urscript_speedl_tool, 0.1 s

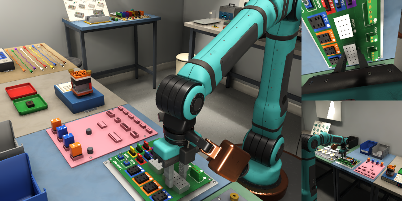R 63 483 533, 0 100 0, 82 0 57, 32. Camera 512, 0 45 89, 100 0 0

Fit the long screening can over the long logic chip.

speedl(in_tool([0.002, -0.005, -0.002, 0.00, 0.03, -0.01]), a=5)
rq_move(146)
